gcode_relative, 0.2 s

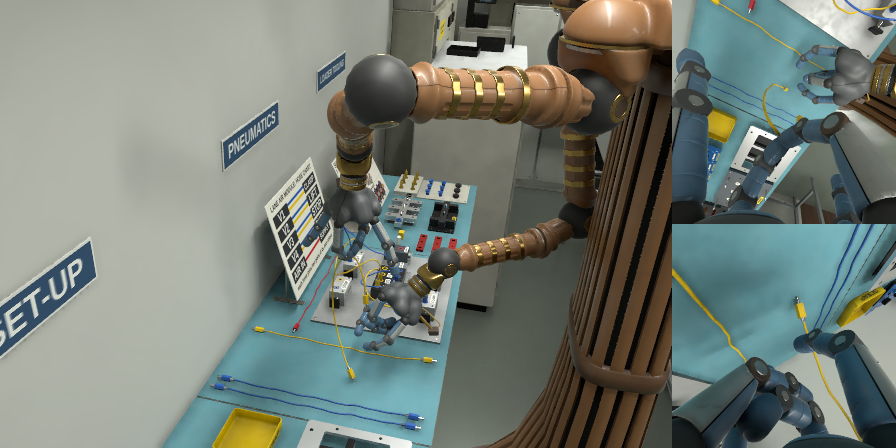R 503 136 87, 62 42 -67, 55 38 74, 0, tips 0 29 136, 30 0 179, 0 -24 90, -30 0 179. L 537 190 351, 0 0 -100, -29 -96 0, 0, tips 0 7 164, 124 0 174, 0 -7 163, -116 0 177. Base. Camera 252 1447 1071, 22 -87 -44, -97 -26 2

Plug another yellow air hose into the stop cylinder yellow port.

G4 P0
